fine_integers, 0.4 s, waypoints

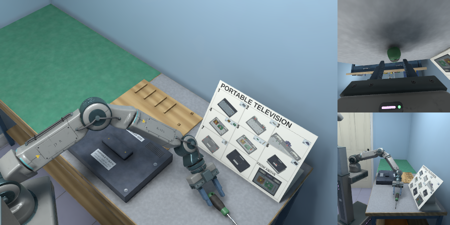R -92 -702 41, -74 -29 -61, 37 -93 0, 52. Base. Camera -691 -348 1286, 63 -19 -75, -29 -96 -1
-9197,-70209,4097,26348,5028,-12984,5176,0,0,0

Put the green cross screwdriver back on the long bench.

-7402,-66608,10908,25921,4976,-10780,5176,0,0,-2
